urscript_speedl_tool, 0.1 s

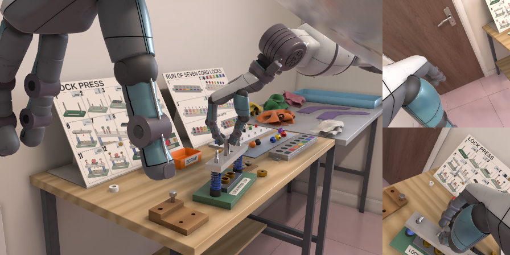R 93 235 843, 0 100 1, -93 -1 36, 8, tips 22 43 152, 33 71 154, 9 72 154. L -86 81 269, 0 100 0, 88 0 -47, 119, tips 22 14 152, 30 -130 154, 6 -130 154. Base. Camera 387, 0 24 97, 100 -2 0

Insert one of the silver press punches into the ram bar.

speedl(in_tool([0.002, -0.001, 0.037, 0.00, 0.00, 0.00]), a=5) # right
rq_move(255) # right
set_thumb([0.000, 0.000, 0.000]) # right
set_index([0.000, 0.000, 0.000]) # right
set_middle([0.000, 0.000, 0.000]) # right
speedl(in_tool([0.000, 0.000, 0.000, 0.00, 0.00, 0.00]), a=5) # left
rq_move(0) # left
set_thumb([0.000, 0.000, 0.000]) # left
set_index([0.000, 0.000, 0.000]) # left
set_middle([0.000, 0.000, 0.000]) # left
set_base([0.000, 0.000, 0.00])
